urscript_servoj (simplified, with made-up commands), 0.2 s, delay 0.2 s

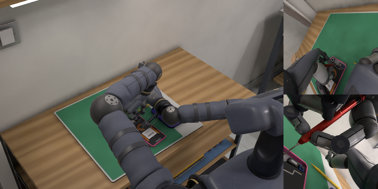R joints 70 13 -92 79 -20 -59 83, 720 29 836, 77 -5 -64, 62 31 73, 0, tips 35 65 102, 21 42 64, 5 40 64, -10 38 59, -22 38 55. L joints 102 13 -111 71 95 -98 135, 586 106 843, -13 -20 -97, -12 -97 22, 0, tips 18 -36 107, 19 -57 108, 6 -45 63, -10 -43 56, -22 -42 51. Torso joints 560. Base. Camera -283 470 1796, 69 -31 -66, -39 -92 2
right: servoj([1.2152, 0.2353, -1.5981, 1.3826, -0.3405, -1.0273, 1.4571])
right: rq_move(255)
right: set_thumb([0.035, 0.065, 0.102])
right: set_index([0.021, 0.042, 0.064])
right: set_middle([0.005, 0.040, 0.064])
right: set_ring([-0.010, 0.038, 0.059])
right: set_little([-0.022, 0.038, 0.055])
left: servoj([1.7832, 0.2235, -1.9440, 1.2358, 1.6562, -1.7165, 2.3491])
left: rq_move(255)
left: set_thumb([0.018, -0.036, 0.107])
left: set_index([0.019, -0.057, 0.108])
left: set_middle([0.006, -0.045, 0.063])
left: set_ring([-0.010, -0.043, 0.056])
left: set_little([-0.022, -0.042, 0.051])
set_torso([0.560])
set_base([0.000, 0.000, 0.0000])

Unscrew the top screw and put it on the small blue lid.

right: servoj([1.2153, 0.2356, -1.5981, 1.3836, -0.3404, -1.0280, 1.4569])
right: set_thumb([0.034, 0.065, 0.102])
right: set_index([0.021, 0.042, 0.065])
right: set_little([-0.022, 0.037, 0.055])
left: servoj([1.7894, 0.2232, -1.9390, 1.2346, 1.6596, -1.7260, 2.3451])
left: set_thumb([0.019, -0.045, 0.101])
left: set_index([0.020, -0.052, 0.105])
left: set_ring([-0.011, -0.042, 0.056])
